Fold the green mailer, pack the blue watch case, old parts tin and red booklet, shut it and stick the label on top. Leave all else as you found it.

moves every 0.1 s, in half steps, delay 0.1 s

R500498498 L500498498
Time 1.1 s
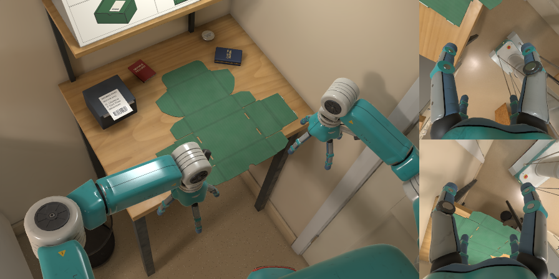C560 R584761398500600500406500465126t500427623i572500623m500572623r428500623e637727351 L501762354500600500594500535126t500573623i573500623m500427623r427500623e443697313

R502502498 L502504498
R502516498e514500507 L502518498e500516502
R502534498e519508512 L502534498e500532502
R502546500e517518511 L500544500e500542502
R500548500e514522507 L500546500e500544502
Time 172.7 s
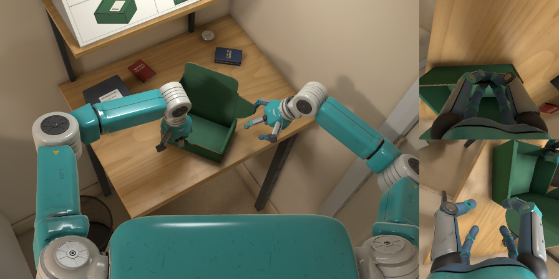C560 R546772418453586518469465588062t500462623i538500623m500538623r463500623e625734360 L493781410504600507406506467001t500507622i507500622m500492622r493500622e430715369

R467498454
R465496453
R455494463
R446490488
R443486513
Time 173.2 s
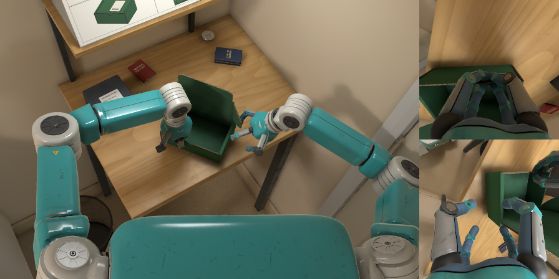C560 R536771409454587519469464588061t500462623i538500623m500537623r463500623e621736361 L493781410504600507406506466001t500507622i507500622m500492622r493500622e429715369

R449486528
R462486529
R490490510m500505500
R524494488m500506500
R553494473m500506500
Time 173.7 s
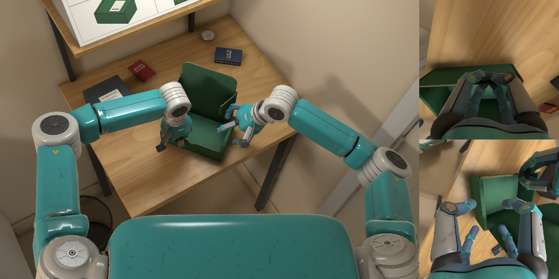C560 R531769411453586518469464588060t500462623i538500623m500536623r463500623e617735364 L493781411504600508406506466001t500507622i507500622m500492622r493500622e430715369

R569494470m500505500
R572492484501500504500m500501500
R566490499503500512500m500499500
R542490515507500521500
R517492523511498528500
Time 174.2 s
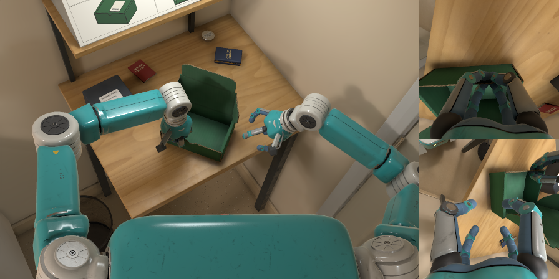C560 R548767409446582521472459587063t500462623i538500623m500539623r463500623e633735354 L493781411504600508406506466001t500507622i507500622m500492622r493500622e429715369

R506492525514500534500
R504492526514500534500
R504494526514500534500
R502494526514500534500
R501494524514500534500
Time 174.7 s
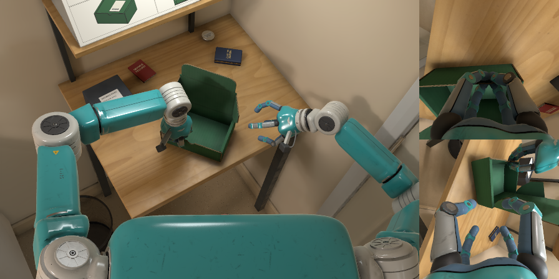C560 R549765416424558529487443581063t500462623i538500623m500539623r463500623e635743345 L493781411504600508406506466001t500507622i507500622m500492622r493500622e429715369

R501492524514500534500
R504494526514500534500
R503494524511502532500
R502496516507502521500
R499498506504500507500e498504498
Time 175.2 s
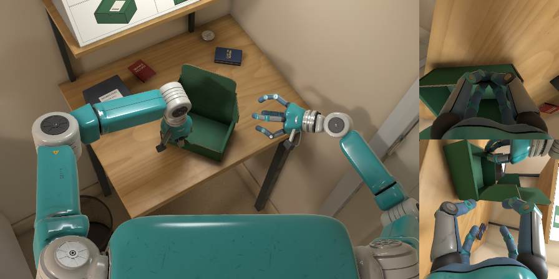C560 R549763421411531535506433574063t500462623i538500623m500539623r463500623e630753339 L493781411504600508406506466001t500507622i507500622m500492622r493500622e429715369

Re504496501
hold
hold
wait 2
R498498498
hold
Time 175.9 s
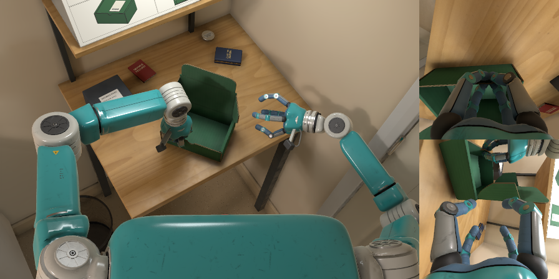C560 R549762421411531535506433574063t500462623i538500623m500539623r463500623e631752340 L493781411504600508406506466001t500507622i507500622m500492622r493500622e429715369

hold
hold
R480500511
R461500519
R453498519500498500500
R453498517
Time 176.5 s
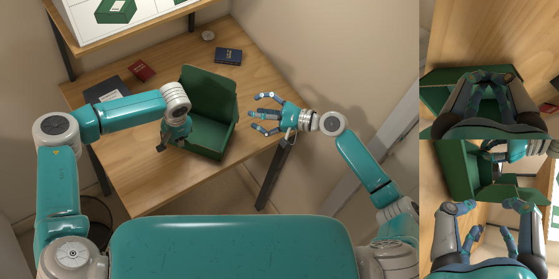C560 R544763424411531534505433574063t500462623i538500623m500539623r463500623e626752344 L493781411504600508406506466001t500507622i507500622m500492622r493500622e429715369

R452500513
R453498509
R472498504
R488498501i501500501
Ri502500501
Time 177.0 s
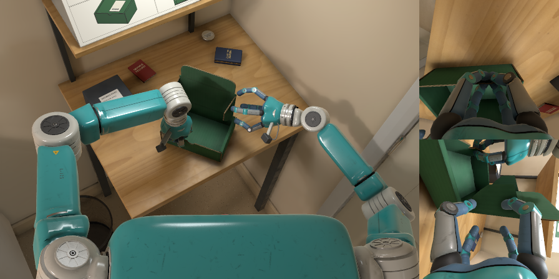C560 R534762426411530534505433574063t500462623i536500622m500539623r463500623e621752347 L493781411504600508406506466001t500507622i507500622m500492622r493500622e429715369

Ri503500501
Ri503500501
R495500503t500506500i495500501m500494500r506500500
R487500507t500512500i489500501m500488500r512500500
R482500510t500512500i489500500m500488500r512500500
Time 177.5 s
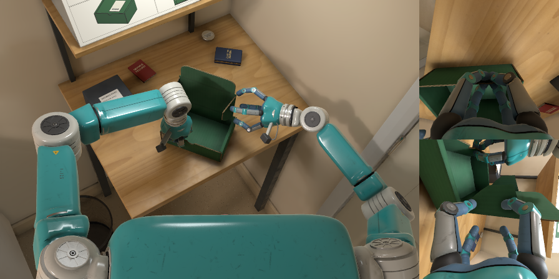C560 R533763426411530534505433574057t500465623i534500623m500536623r465500623e620752348 L493781411504600508406506466001t500507622i507500622m500492622r493500622e429715369

R480500511t500512500i488500500m500488500r512500500
R479498509t500505500i495500500m500490500r505500500
R480498504t500505500i496500500m500495500r505500500
R484500502t500501500i499500500m500499500r502500500
R486500501t500504499i495500499m500496498r506500498
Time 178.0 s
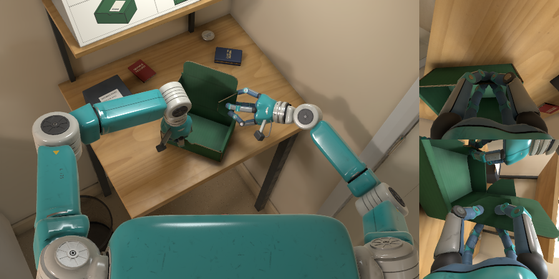C560 R529762427411530534505433574030t500479623i522500623m500522623r477500623e617752350 L493781411504600508406506466001t500507622i507500622m500492622r493500622e430715369

R490500502t500506497i491500496m500490496r511500495
R493500504t500509496i486500494m500486494r515500493
Rr513500494
R499498504t500505498i489500496m500491496r511500496
Rt500493503i506500503m500507504r494500503
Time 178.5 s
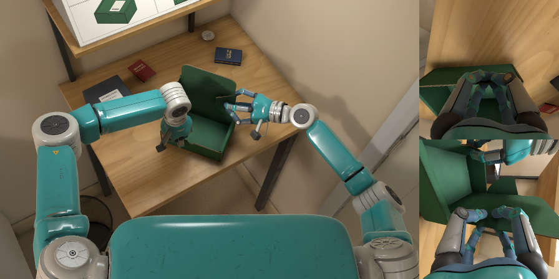C560 R527763428411530534505433574011t500488619i513500620m500512619r487500619e616752351 L493781411504600508406506466001t500507622i507500622m500492622r493500622e429715369

R501498504t500492504i508500505m500510506r491500505
R501498504i510500505m500511506r490500505
Ri507500503m500504502r493500503
Rm500500499r499500500
Rr502500499
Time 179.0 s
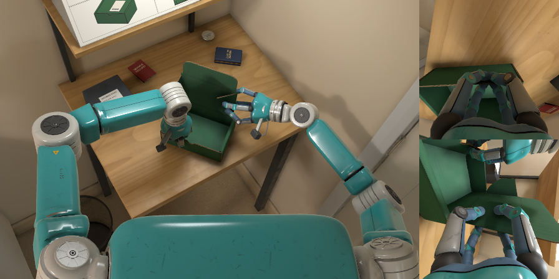C560 R527762429411531534505433574027t500480623i522500624m500521624r478500624e616752351 L493781411504600508406506466001t500507622i507500622m500492622r493500622e430715369

Ri501500500m500499499
Ri499500499
Ri498500499
hold
Ri497500499
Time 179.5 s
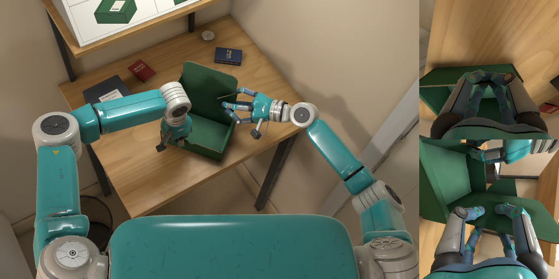C560 R527762429411531534505433574026t500480623i523500624m500520623r480500623e616752351 L493781411504600508406506466001t500507622i507500622m500492622r493500622e430715369

hold
Ri496500499
Ri496500499
Ri495500498
hold
Ri495500498
hold
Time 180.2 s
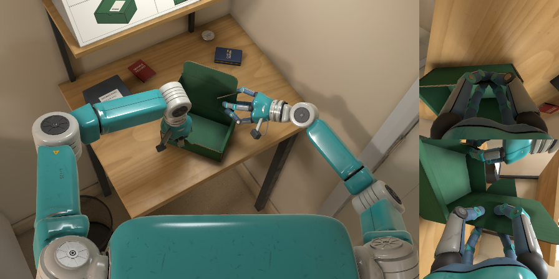C560 R527762429411531534505433574026t500480623i521500623m500520623r480500623e616752351 L493781411504600508406506466001t500507622i507500622m500492622r493500622e430715369

hold
Ri496500499m500499500
hold
hold
hold
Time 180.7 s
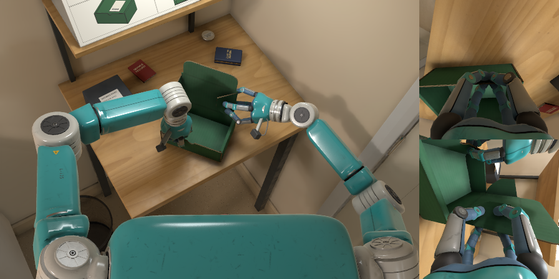C560 R527762429411530534505433574026t500480623i519500623m500520623r480500623e616752351 L493781411504600508406506466001t500507622i507500622m500492622r493500622e430715369

hold
hold
hold
Ri498500499
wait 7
Ri499500500
hold
hold
hold
hold
R502500500t500499500i501500500m500500499r499500500
R503500497t500490500i510500500m500510500r490500500
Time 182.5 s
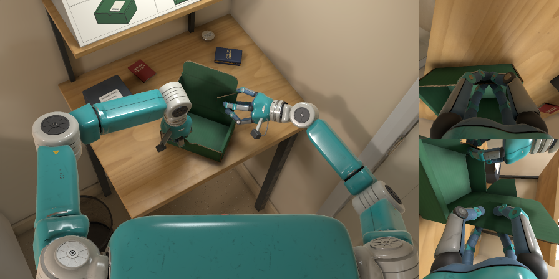C560 R527762429411530534505433574026t500480623i519500623m500520623r480500623e616752351 L493781411504600508406506466001t500507622i507500622m500492622r493500622e430715369

R503500497t500482500i521500499m500521499r482500500
R503498497i522500499
R509498496i519500498m500511500
R517498492i513500498m500503500
R529498485
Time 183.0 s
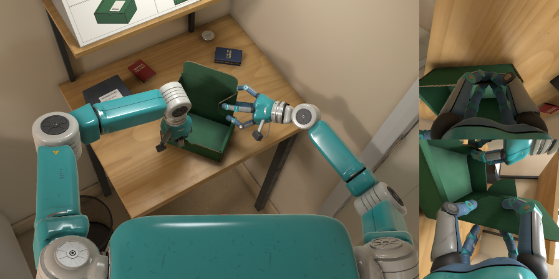C560 R529763427411531534505433574063t500463623i542500622m500538623r463500624e618752349 L493781411504600508406506466001t500507622i507500622m500492622r493500622e430715369

R543498482i503500500
R561500480i495500502
R569500478i492500502
R545498483i492500502
hold
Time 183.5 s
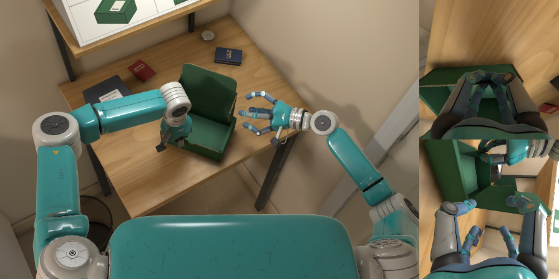C560 R544763422411531534505433574063t500462623i542500623m500538623r462500624e628753341 L493781411504600508406506466001t500507622i507500622m500492622r493500622e429715369

Ri497500500
R498500502
hold
R511502483497500497500t500508500i492500500m500493501r508500500
R531508448495502489500t500512500i488500500m500488500r513500500
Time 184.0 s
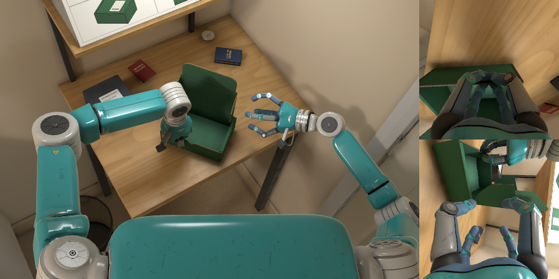C560 R544762421411531534505433574062t500462623i538500623m500538623r462500624e629753341 L493781411504600508406506466001t500507622i507500622m500492622r493500622e429715369

R549512419492504483500t500512500i488500500m500488500r513500500e577478441
R555512408492504483500t500508500i488500500m500488500r511500500
R547520407492504483500t500504499i494500499m500494499r506500498 L499520494
R533532409492504481500t500503500i498500500m500498500r503500500 L504514499
R508548416492502483500t500502499i497500499m500497499r504500499 L520510506496504501500
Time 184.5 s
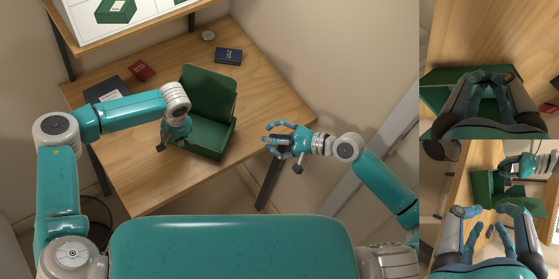C560 R557768399418546535498438578034t500476623i523500623m500523623r478500623e648747323 L493781411503600507406506466001t500507622i507500622m500492622r493500622e430715369

R482564428493502487500t500505498i492500497m500492497r508500497 L544510515498508500500
R462574441495502489500t500501500i499500500m500499500r501500500 L562510521498510500500
R451578448495502489500t500504499i495500498m500495498r505500498 L567510524498510500500
R448578452496502491500t500499501i501500501m500501501r499500501 L567510524500510500500
R446578453496502491500t500503499i495500498m500495498r505500498 L566510522500510500500
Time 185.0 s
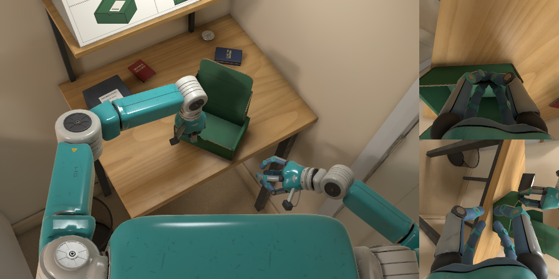C560 R549786382425557534493442581025t500481622i518500621m500519621r483500622e642757314 L505780416503600505404504472001t500507622i507500622m500492622r493500622e447716371

R448580450496502491500t500498501i503500502m500502502r496500502 L568512521500510500500
R448580450496502491500 L569512523500510500500
R448578450495502489500t500498501 L560514519500508500500
R448578452495502489500 L540518512
R458564460496502493500m500501500r499500500 L522522505502504498500
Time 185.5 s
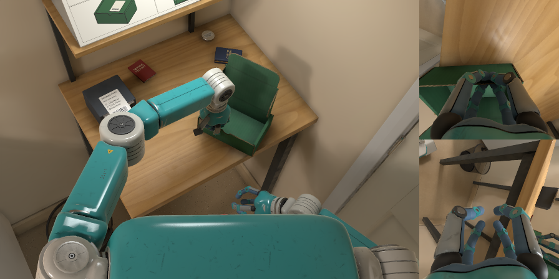C560 R535808368431565533489446584028t500479623i521500623m500520623r480500623e626770304 L521780422503600505402504479001t500507622i507500622m500492622r493500622e469715369

R477532481
hold
hold
L506522499500500500500
hold
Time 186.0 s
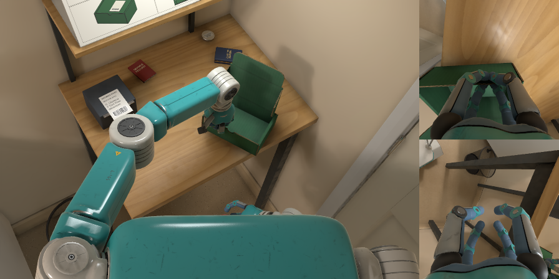C560 R531815364433567533489447584028t500479623i521500623m500521623r479500623e623771302 L522780422504600506402505480001t500506622i507500622m500492622r493500622e470715369

hold
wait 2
R503500503
hold
R503500503
hold
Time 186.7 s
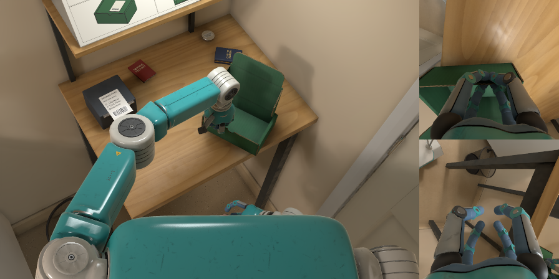C560 R531815364433567533489447584028t500479623i521500623m500521623r479500623e623771302 L522780422503600506402505480001t500506622i507500622m500492622r493500622e470715369

hold
L504514499t500480486i473500479m500529478r528500478
L502508498t500492495i488500493m500512493r512500493
L500504498t500501500i501500500m500499500r499500500
L500500498t500502500i502500500m500498500r498500500
Lt500503500i503500500m500497500r498500500
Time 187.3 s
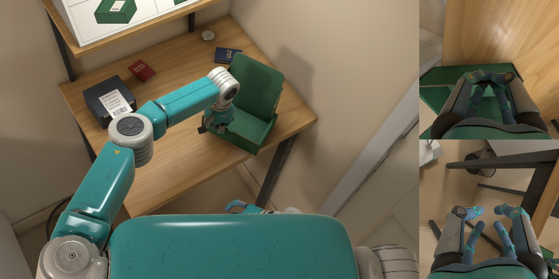C560 R531815365433567533489447584028t500479623i521500623m500521623r479500623e623771302 L522780422504600506402505480004t500508623i508500622m500490623r491500623e468715370

L498496498t500504500i504500500m500497500r497500500
L498480498t500512500i513500500m500489499r488500499
L495462497t500523499i521500500m500478499r477500499
L485448487500498500500t500526500i526500501m500474500r473500500e458474514
L468446475500496498500t500526501i528500501m500472501r472500501e430470518
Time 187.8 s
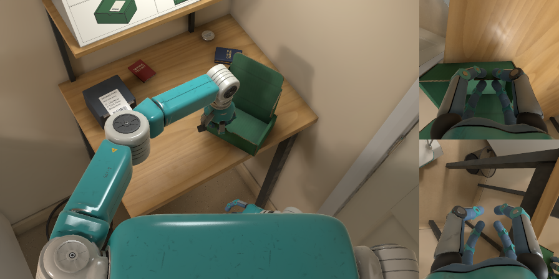C560 R531815365433567533489447584028t500479623i521500623m500521623r479500623e623771302 L521775422504600506402505480036t500526622i523500622m500476622r476500622e463712371

L439464458497492497500t500525501i528500501m500473501r473500501
L417484443497488497500t500525500i529500500m500473500r473500500
L410496436497486497500t500520500i524500500m500477500r477500500
L407496435495486497500t500514499i515500499m500485499r485500499
L409496435495486497500
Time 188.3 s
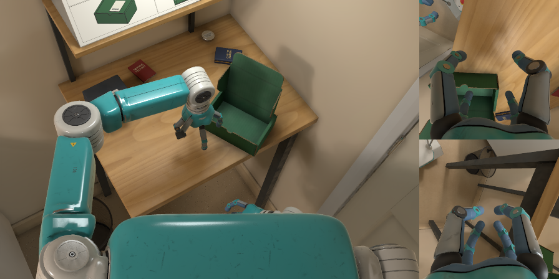C560 R531815365433567533489447584028t500479623i521500623m500521623r479500623e623771302 L502769409506600505405507471113t500563624i564500624m500437624r437500624e432710370

L410496436496486499500
L410498436496488499500e398492458
L410498436497488497500
L410496436497486497500
L407496435495486497500
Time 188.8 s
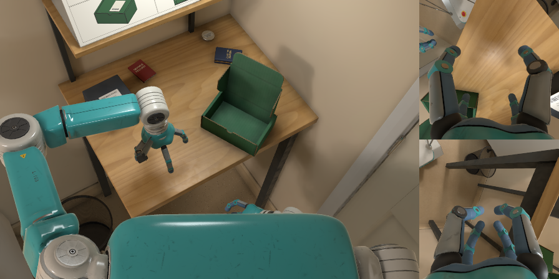C560 R531815365433567533489447584028t500479623i521500623m500521623r479500623e623771302 L477769392508600503409509459122t500568623i567500623m500433623r433500623e405709358

L410496436496488499500
L410496438496488499500
L408498437495488497500
L408498437497486497500
L407496435498486498500
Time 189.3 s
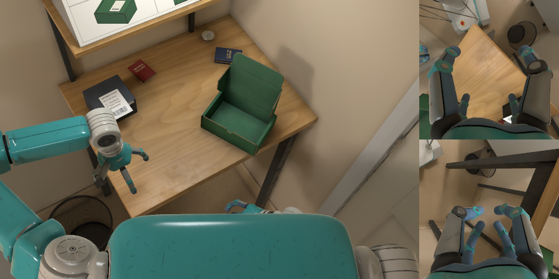C560 R531815365433567533489447584028t500479623i521500623m500521623r479500623e623771302 L452769375511599501415509448122t500568623i567500623m500433623r433500623e383702335

L410496436498488498500
L410496436496488499500
L408498437495486497500
L408496437497486497500
L414496439498488498500
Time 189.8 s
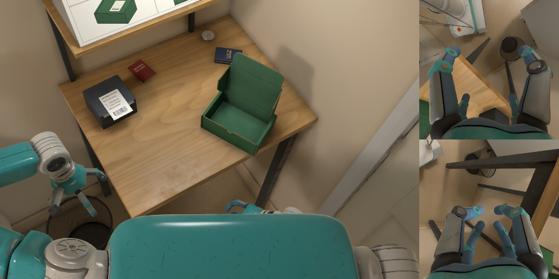C560 R531815365433567533489447584028t500479623i521500623m500521623r479500623e623771302 L428769358513599500423510437122t500568623i567500623m500433623r433500623e374686307

L448496463
L481498488498498500500
hold
hold
hold
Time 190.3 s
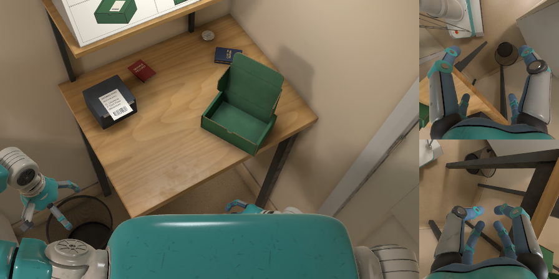C560 R531815365433567533489447584028t500479623i521500623m500521623r479500623e623771302 L418769352514599499426510433122t500568623i567500623m500433623r433500623e374681300

hold
hold
hold
Le497508495
hold
Le497514495
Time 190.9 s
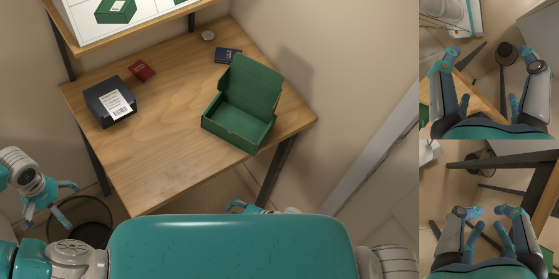C560 R531815365433567533489447584028t500479623i521500623m500521623r479500623e623771302 L418769352514599499426510433122t500568623i567500623m500433623r433500623e374682300

hold
Le496518493
Le496522491
Le496526491
Le496528491
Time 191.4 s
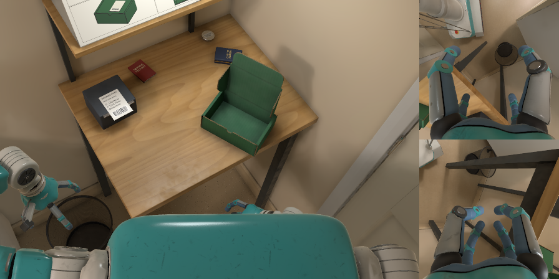C560 R531815365433567533489447584028t500479623i521500623m500521623r479500623e623772302 L418769352514599499426510433122t500568623i567500623m500433623r433500623e373687298

Le495536489
Le495544487
Le494550483
Re498500498 Le496562482
Le500574482
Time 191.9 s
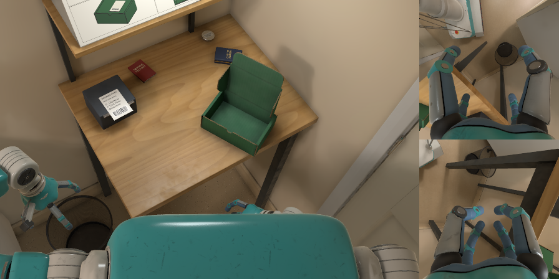C560 R531815365433567533489447584028t500479623i521500623m500521623r479500623e623771302 L418768352514599499426510433122t500568623i567500623m500433623r433500623e371699294

Le504582483
Le509584484
L500498500e516592488
Le521590491
L500498498500498500500e521572493
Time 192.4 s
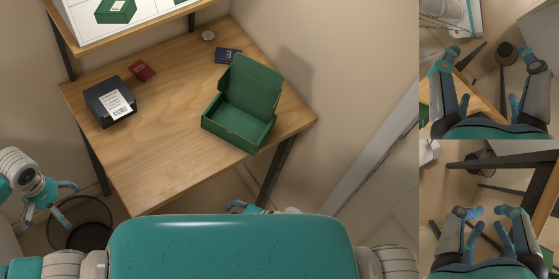C560 R531815365433567533489447584028t500479623i521500623m500521623r479500623e623772302 L419769352514599499426510434122t500568623i567500623m500433623r433500623e374722290

Le512536497
hold
L500498500
hold
hold
B497500495
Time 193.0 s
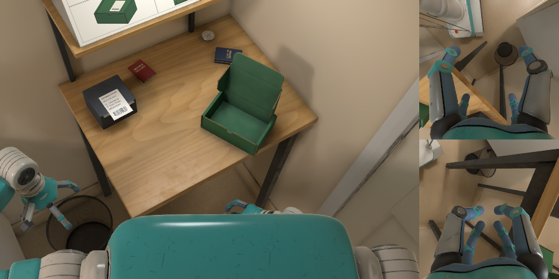C560 R531815365433567533489447584028t500479623i521500623m500521623r479500623e623772302 L418769352514599499426510433122t500568623i567500623m500433623r433500623e376727289

B489500483
B480501465
R503496493 L501496494 B471500449
B464500438
L502498502 B460500427
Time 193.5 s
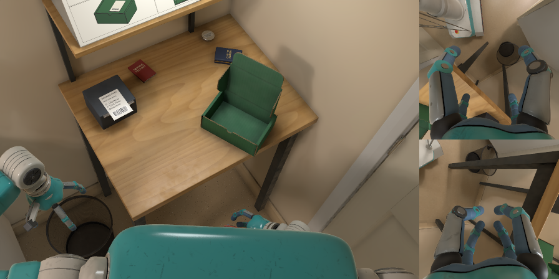C560 R537815353436567539496447585028t500479623i521500623m500521623r479500623e623772278 L424769351514599498421510440122t500568623i567500623m500433623r433500623e375727293

B460499421
L500498500500502500500 B462498422
B466498424
B474497433
B484497448
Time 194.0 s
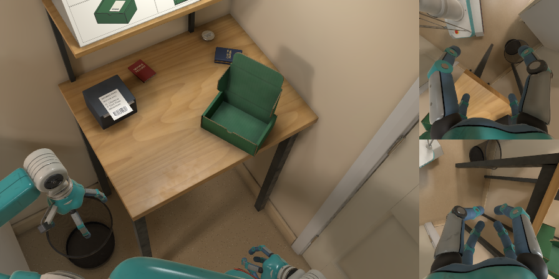C560 R548815329445567550513447584028t500479623i521500623m500521623r479500623e618772240 L436768349513599495410510457122t500568623i567500623m500433623r433500623e378727303

B495497464
L500500502 B506498473
B518498470
L500498502 B528498463
B537499458
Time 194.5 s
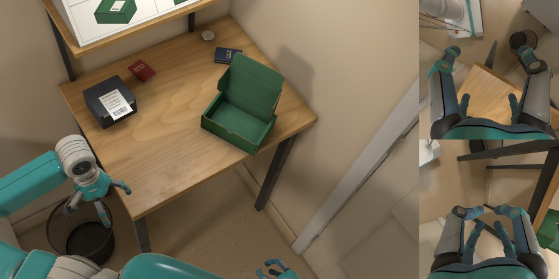C560 R562815327454567559527447581028t500479623i521500623m500521623r479500623e617772230 L456769365512599493404510473122t500568623i567500623m500433623r433500623e390727328

B543499450
R498498500 B547498439
L502498502 B547498436
B545498439
B541496449
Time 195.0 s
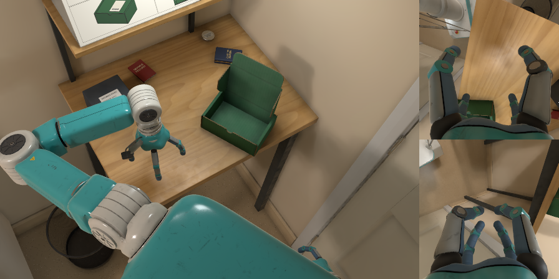C560 R585815337468567567543447573028t500479623i521500623m500521623r479500623e618772230 L489769397510599490401510494122t500568623i567500623m500433623r433500623e420727379

B533495464
B523494483
R496496499 L493496495502498500500 B512493503
B507492518
B513493528
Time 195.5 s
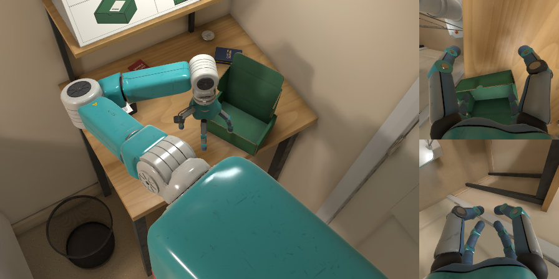C560 R600815341476567571552447567028t500479623i521500623m500521623r479500623e619772232 L511769413509599490401510506122t500568623i567500623m500433623r433500623e437727399

L500498500 B525494546
R508502506498500500500 L506502507 B537496569
R504500507 B545497585
L497498497 B548499593
B548502589
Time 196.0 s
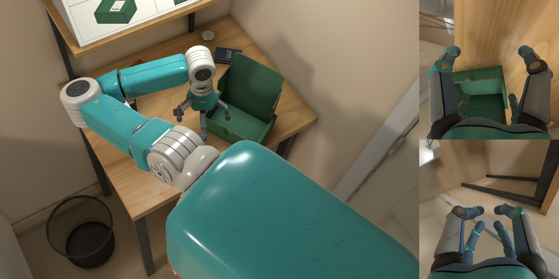C560 R605815367465567566540447575028t500479623i521500623m500521623r479500623e642772262 L506769422511599492401510489122t500568623i567500623m500433623r433500623e435726396

B543504576
B534504559
B521506534
L499496496500500500500
R499496494 L500496498
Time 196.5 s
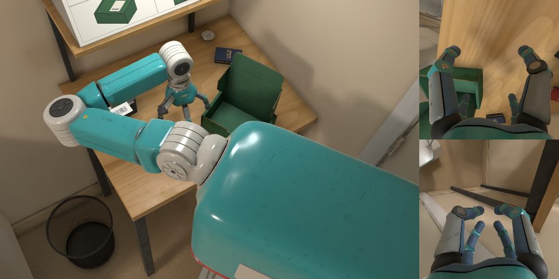C560 R604815388454567558527448581028t500479623i521500623m500521623r479500623e658772290 L497769425512599493404510472122t500568623i567500623m500433623r433500623e431726387

hold
hold
hold
hold
hold
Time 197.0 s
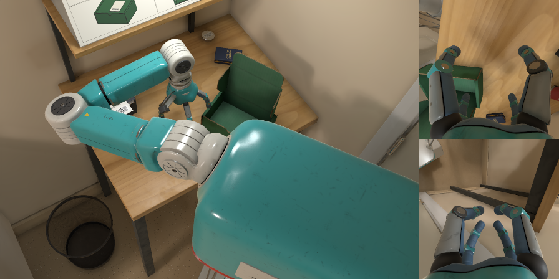C560 R604815387455567559528448581028t500479623i521500623m500521623r479500623e657772289 L498769426512599493404510473122t500568623i567500623m500433623r433500623e431727389

L500498498
hold
hold
L495512534509498502500 B500500500
L491526570516496507500
